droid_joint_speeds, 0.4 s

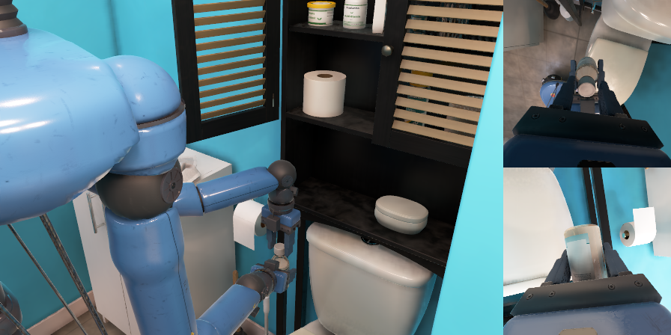R joints -15 -1 80 0 -13 -1, 597 -81 735, 88 23 -42, -25 97 0, 57. L joints -31 41 56 0 -97 -146, 585 -85 827, 0 0 -100, 5 -100 0, 44. Torso joints 630. Camera -233 -682 1576, 68 58 -45, 64 -77 -2

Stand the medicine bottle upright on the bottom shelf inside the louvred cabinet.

[0.00, 0.00, 0.00, 0.00, 0.00, 0.00, 0.49, 0.00, 0.01, 0.02, 0.00, -0.03, -0.02, 0.45, 0.000]
